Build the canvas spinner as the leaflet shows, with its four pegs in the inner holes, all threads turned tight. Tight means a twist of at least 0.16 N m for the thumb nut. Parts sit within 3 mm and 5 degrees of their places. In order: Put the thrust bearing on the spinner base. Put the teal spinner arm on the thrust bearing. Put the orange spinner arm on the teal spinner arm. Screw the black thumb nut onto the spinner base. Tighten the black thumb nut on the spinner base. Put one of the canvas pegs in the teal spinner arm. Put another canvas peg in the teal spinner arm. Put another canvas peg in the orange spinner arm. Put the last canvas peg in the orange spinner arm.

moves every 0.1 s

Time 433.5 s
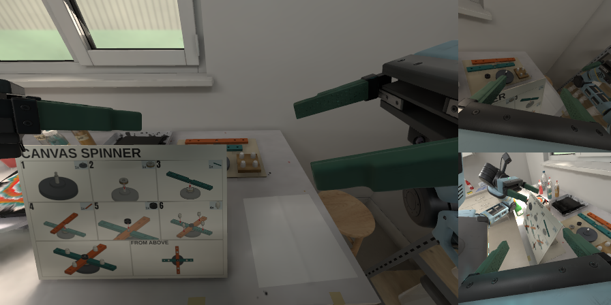C538 R518518283412542521523501597110e602561290 L463521299566539564574479436110e378559262 E494538

hold
B501500504
B504499515
B507498529
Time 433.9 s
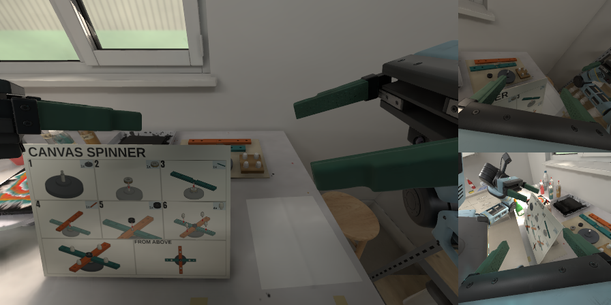C538 R518518283412542521523501597110e603561289 L463520299566539564574479436110e379559263 E494538

B511497543
B514497554
B516497564
B517497569
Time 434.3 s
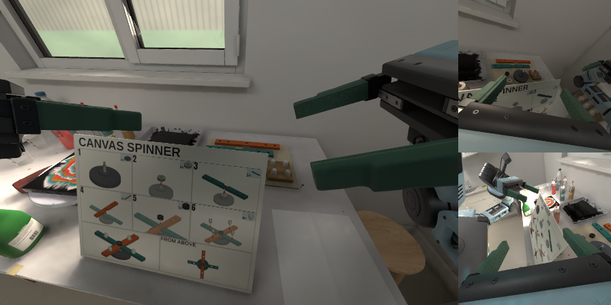C538 R518518283412542521523501597110e604561287 L463521299566539564574479436110e380559264 E494538

B518496572
B518496571
B517497567
B515497560
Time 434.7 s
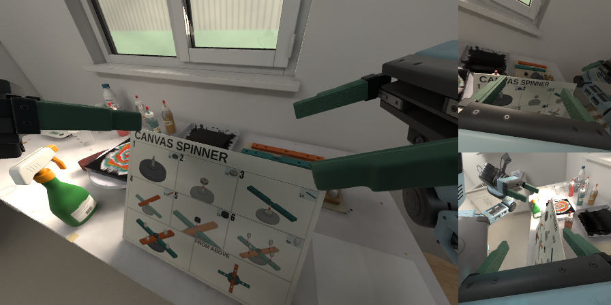C538 R518518283412542521523501597110e604561287 L463521299566539564574479436110e380559264 E494538

B513497551
B510498538
B506499525
B502499511
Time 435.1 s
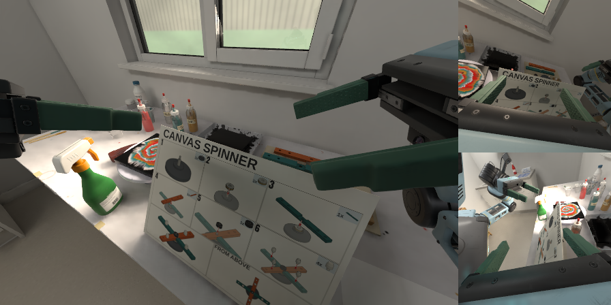C538 R518518283412542521523501597110e602561290 L463521299566539564574478436110e379559262 E494538

hold
hold
hold
hold
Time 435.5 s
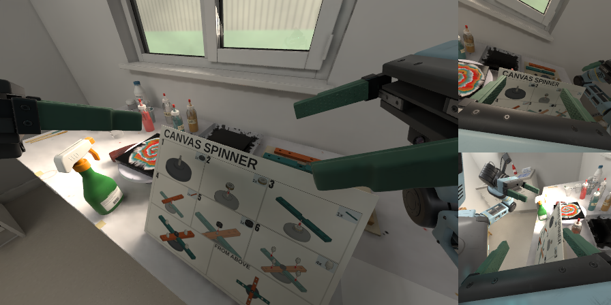C538 R518518283412542521523501597110e602561290 L463521299566539564574479436110e378559262 E494538

hold
hold
E499500
E484502
E456506
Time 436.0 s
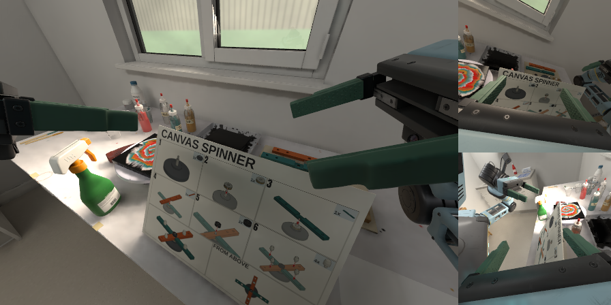C539 R516517283411542518520501598110e600561294 L461520298564539566576479439110e377559258 E492538

E422510
E397514
E388515
E399513
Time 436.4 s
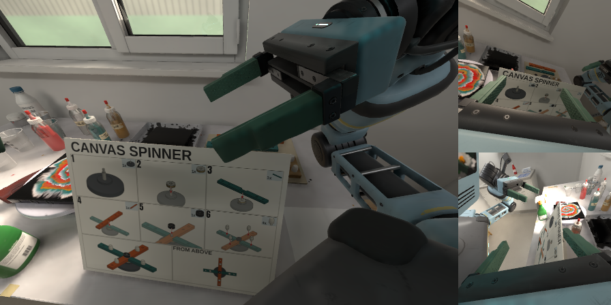C542 R492516286412542479477501597110e563559330 L435519276531539587595479476110e376558205 E468541

E427509
hold
hold
hold
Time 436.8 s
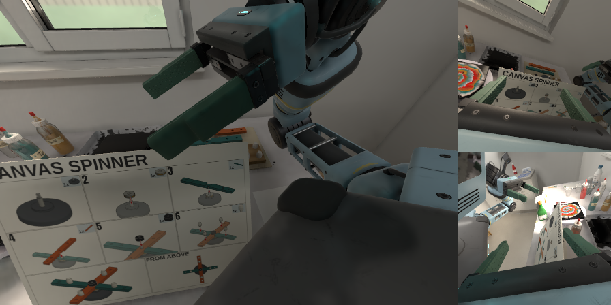C543 R481516283417542463459501591110e543559341 L427519263514539591598479495110e383557182 E457543

hold
hold
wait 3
R498501501500501498500
R495502503499502496500
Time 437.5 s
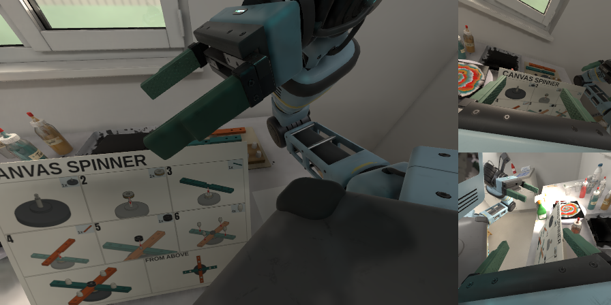C543 R480516284418544463460502592110e542558341 L427519263513539591598479495110e383557181 E457543

R492503506499503494500
R489505508499505491500e501487503
R486507511498507488500e502482503
R484508514498509486500e501479503
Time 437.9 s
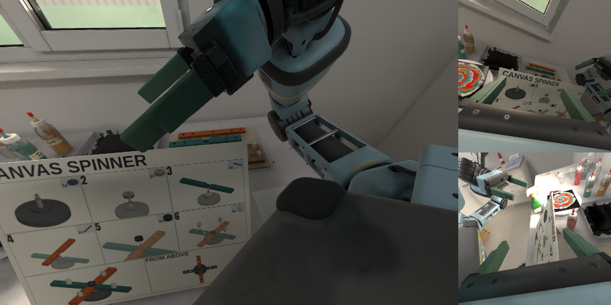C543 R474519288423555469469510594110e542553342 L427519263513539591598479495110e383558182 E457543

R483510518499512485500e501477503
R483512522499514484500e501476502
R484513526499517483500e503475502
R486513530499519483500e504474501
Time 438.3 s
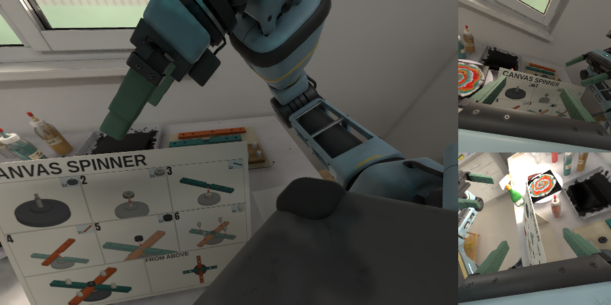C543 R467524298434573484495516599110e542542343 L427519263513539591598479495110e383557182 E457543

R489513534500521483500e505472500
R492513537501522484500e504473499
R496511539501523486500e507475498
R500510540501523487500e507478498
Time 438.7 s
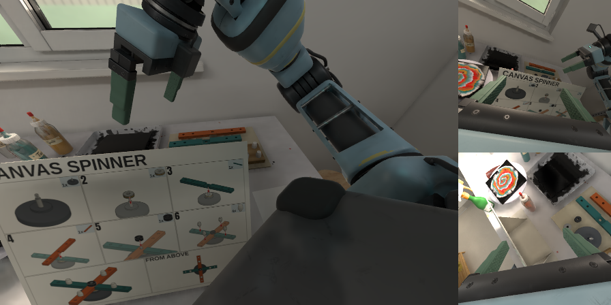C543 R464530315451587505532513594110e545531342 L427519263513539591598479495110e383558182 E457543

R504508539501522488500e506478497
R507507538502522490500e507481497
R509503534502520492500e508482497
R510502529502517493500e506485497
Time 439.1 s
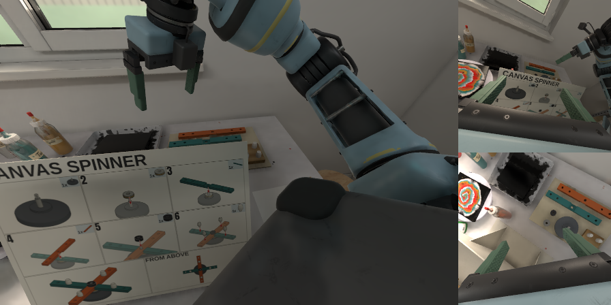C543 R468532331468593519561505579110e548522341 L427519263513539591598479495110e383557182 E457543

R508501524502514495500e505490498
R507500518501510496500e503492498
R505500511501506498500e504495499
R502500504501503499500
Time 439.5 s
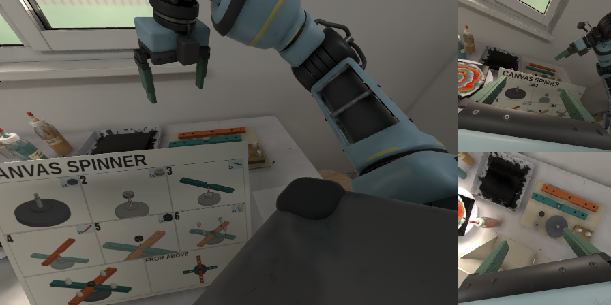C543 R471532338476594525571500570110e550519340 L427519263513539591598479495110e383557182 E457543

hold
hold
hold
R500502500500500500460
R499510500500500500460e505499500
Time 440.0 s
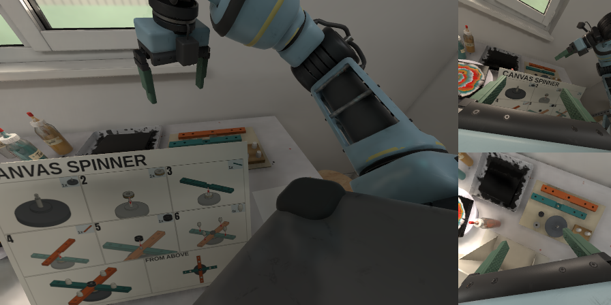C543 R471532338476594525572500570109e549518340 L427519263513539591598479495110e383557182 E457543

R499519501500500500460e509501501
R499526502500500500460e509508503
R498532503e507513504
R497534502
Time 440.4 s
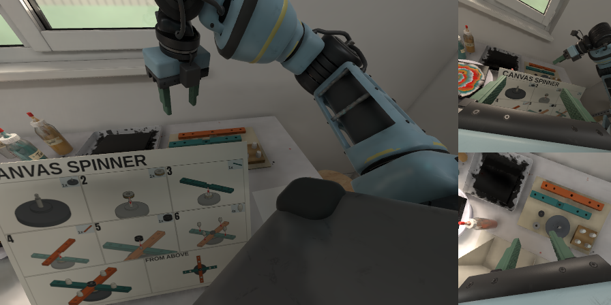C543 R470543339476594525572499570055e553521341 L427519263513539591598479495110e383557181 E457543

R498533502
R498533501
R498534502
R498533502
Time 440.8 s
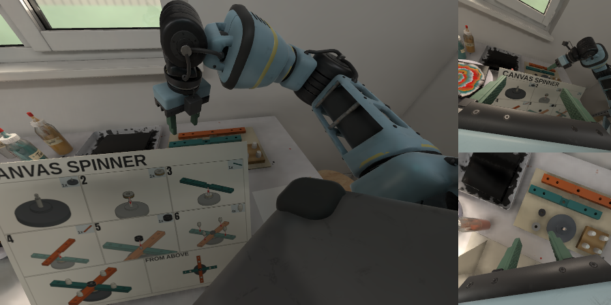C543 R469558340476594525572499570055e554529343 L427519263513539591598479495110e383557182 E457543

R498533502499500501500
R498533502
R498533502
R498533502
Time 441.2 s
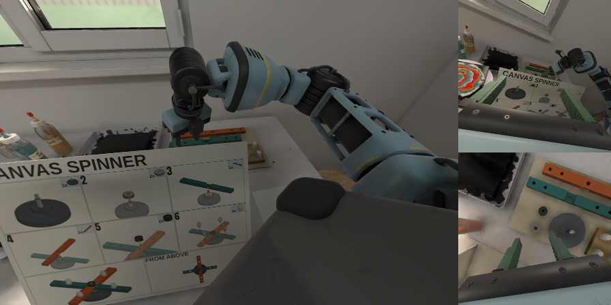C543 R468573341476594524572501570055e555536344 L427519263513539591598479495110e383557181 E457543

R498533502
R498533502
R498532502
R498528502
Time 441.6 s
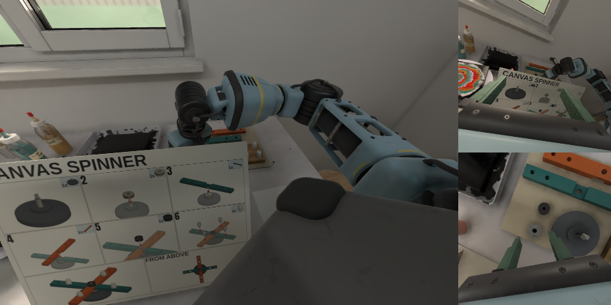C543 R467588342476594524572500570055e556543344 L427519263513539591598479495110e383557181 E457543

R498520501
R499511500
hold
hold
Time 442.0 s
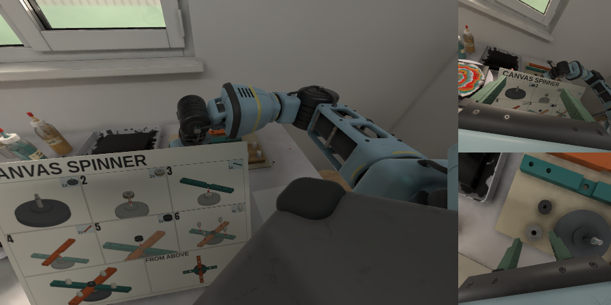C543 R466593342476594524572500570055e556546344 L427519263513539591598479495110e383557182 E457543

hold
R497512502
R493523503
R494522503
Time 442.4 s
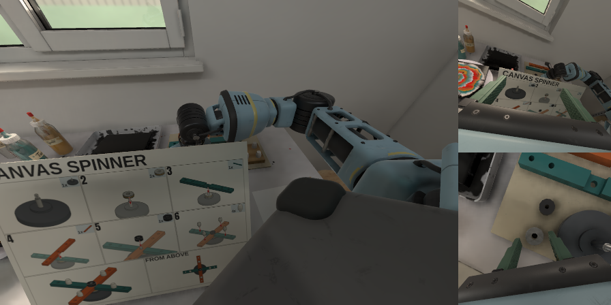C543 R464600343476594524572500570055e554548343 L427519263513539591598479495110e383557181 E457543

R496513502
R499506501
hold
hold
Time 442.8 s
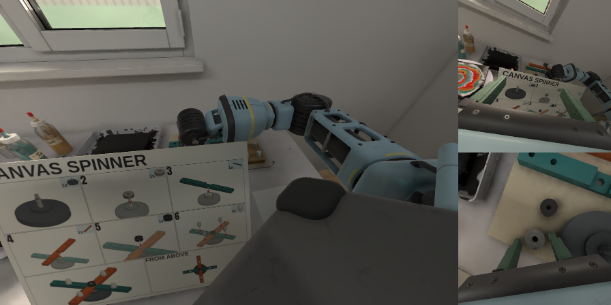C543 R464602343476594524572500570055e554550343 L427519263513539591598479495110e383557182 E457543

R500500500500500500460
R500500500500500500460
R500500500500500500460
R500500500500500500490
R500500500500500500490
R500500500500500500490
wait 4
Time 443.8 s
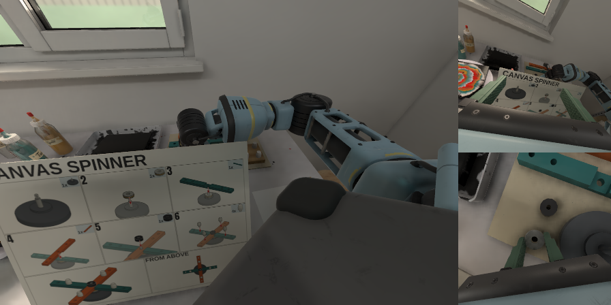C543 R464602343476594524572500570037e554550343 L427519263513539591598479495110e383557182 E457543

R502486502500496500500
R507473504500493500500
R519468510500491500500
R531468516500489500500e537483499
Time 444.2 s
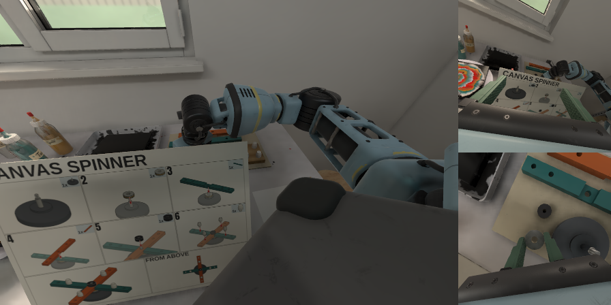C543 R468593345474594522565500576037e559546344 L427519263513539591598478495110e383557182 E457543

R537471519500489500500
R538476520500490500500
R532488517500490500500
R524499513500491500500
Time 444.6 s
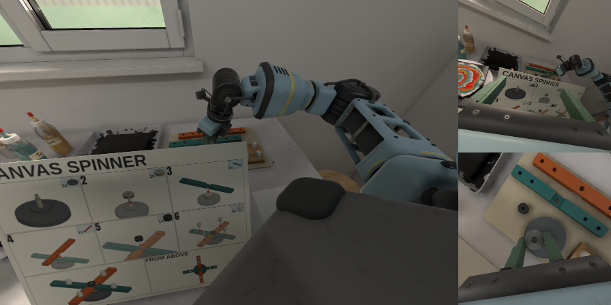C543 R484583354470594518552500586037e577542341 L427519263513539591598479495110e383558181 E457543

R513503507
R504501502500499500500
hold
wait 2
R501500501
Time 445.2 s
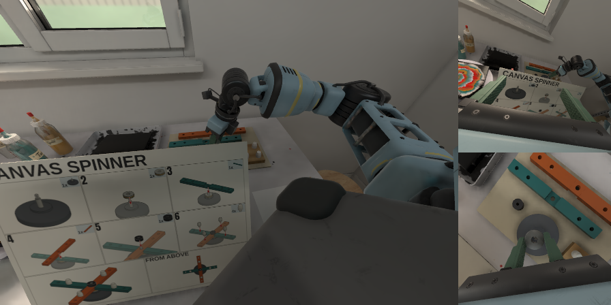C543 R487584355470594516548500588037e581542340 L427519263513539591598479495110e383557181 E457543

R501501502
R500504501
R500507500
R500508500
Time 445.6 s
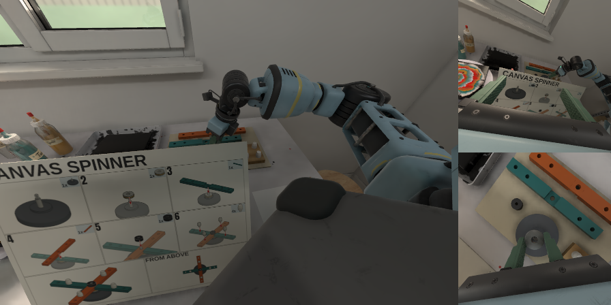C543 R487585356470594516548500588037e581543340 L427519263513539591598479495110e383557181 E457543

R500508500
R500508500
R500507500
hold
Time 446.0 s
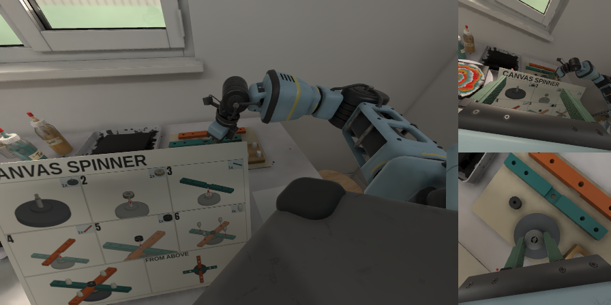C543 R487589356470594516548500588037e581544340 L427519263513539591598479495110e383557181 E457543

R501501500
hold
hold
R500506500
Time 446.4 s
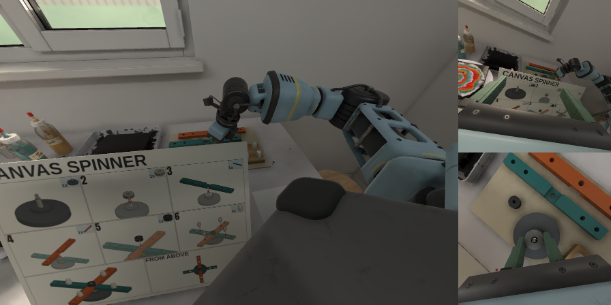C543 R488589356470594516548500588037e581544340 L427519263513539591598479495110e383557181 E457543

R500512500
R500512500
R500509499
R500506499
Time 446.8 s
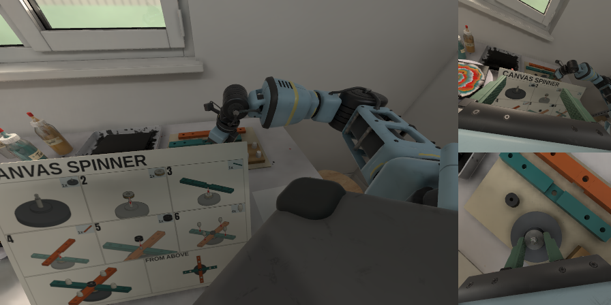C543 R488594356470594516548500588037e581546340 L427519263513539591598479495110e383557181 E457543

R500503500500500500518
hold
hold
hold
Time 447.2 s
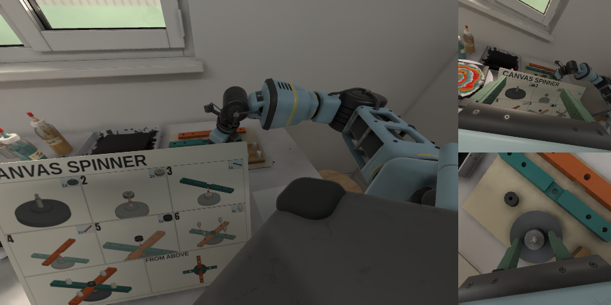C543 R488595356470594516548500588055e582546340 L427519263513539591598479495110e383557181 E457543

hold
hold
R499489500500496500500
R499476500500491500500e502490500
R499468501500487501500e501487500
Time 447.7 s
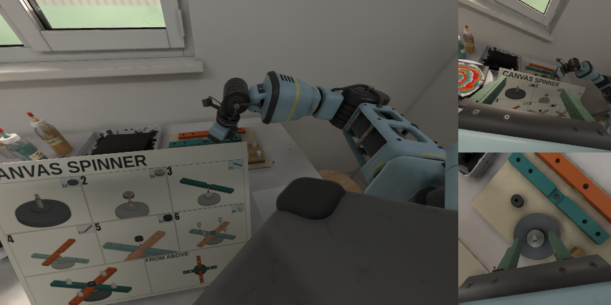C543 R487588356468594513540500592055e582544340 L427519263513539591598479495110e383558181 E457543

R500467504500485501494
R500478512500483501500
R499493521500483500500
R498509530500483500500
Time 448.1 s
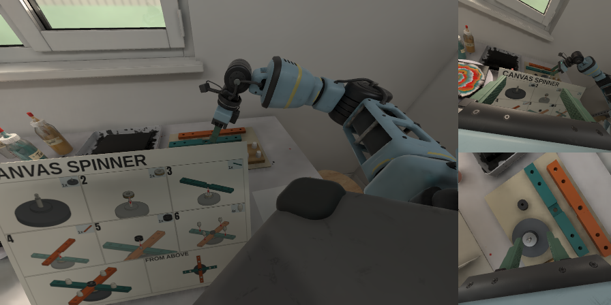C543 R487581362465594505515501599049e581541340 L427519263513539591598479495110e383557182 E457543

R499519536500483501500
R499522538501484501500
R500521537501485501500
R500517529501487500500
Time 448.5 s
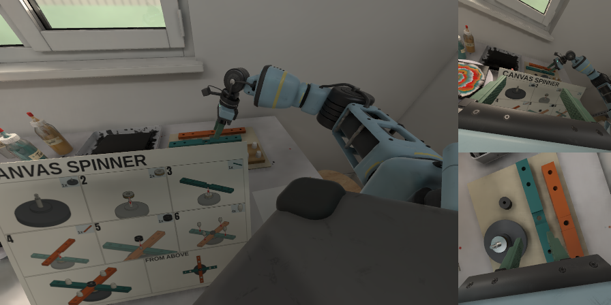C543 R487590378464593496491501600049e575545342 L427519263513539591598479495110e383557181 E457543

R500513521501490500500
R500506511
hold
hold
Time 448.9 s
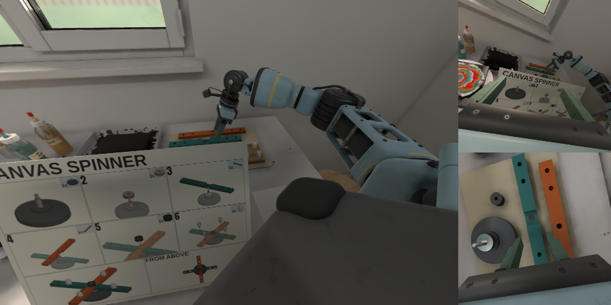C543 R487592382464593494485500599049e571547342 L427519263513539591598479495110e383557182 E457543

R500500500
hold
R497508500
R492521498
R490526497
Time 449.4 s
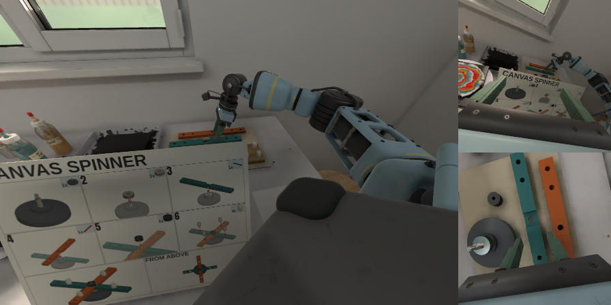C543 R485596382464593494485500599049e570548343 L427519263513539591598479495110e383557182 E457543

R492520498
R496510500
R499504500
hold
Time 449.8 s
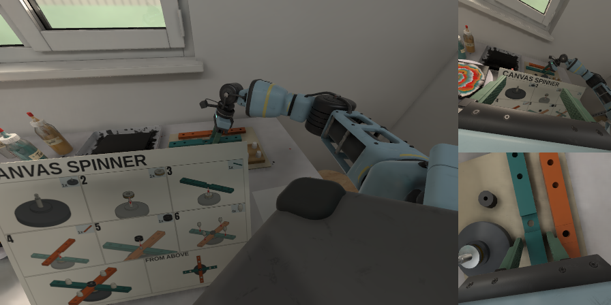C543 R483602382464593494485500599049e568551343 L427519263513539591598479495110e383557182 E457543

hold
R500500500500500500460
R500500500500500500460
R500500500500500500460
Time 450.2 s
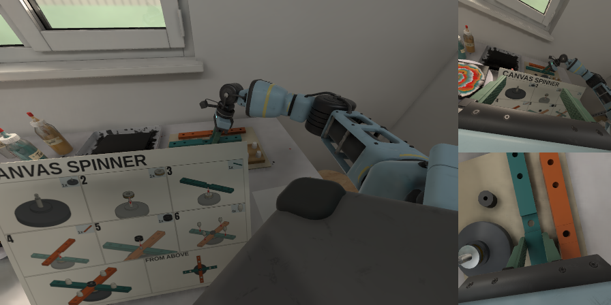C543 R483602382464593494485500599032e568551343 L427519263513539591598479495110e383557182 E457543

R500500500500500500468
hold
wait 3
R503488495
R506475488e513487499
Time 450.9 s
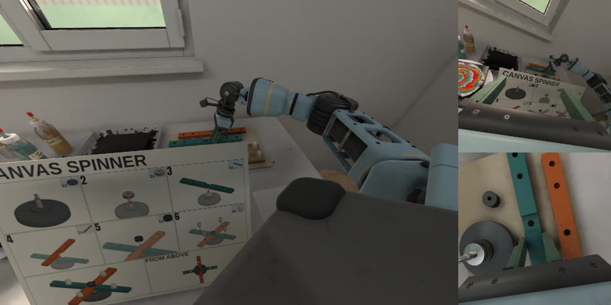C543 R484599380465593495485500599032e569550342 L427519263513539591598479495110e383557181 E457543

R511469477
R516469466
R519470462
R519473462
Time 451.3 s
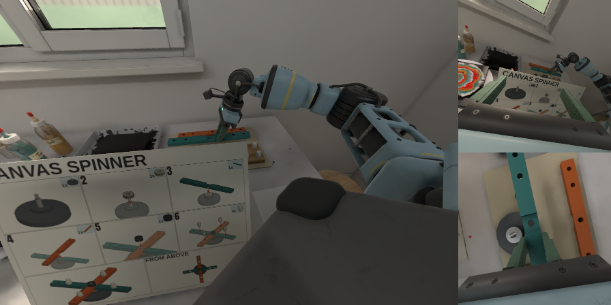C543 R491586366464593495485499599032e580544340 L427519263513539591598479495110e383557181 E457543

R516485467499499500500
R513496474
R507501486
hold
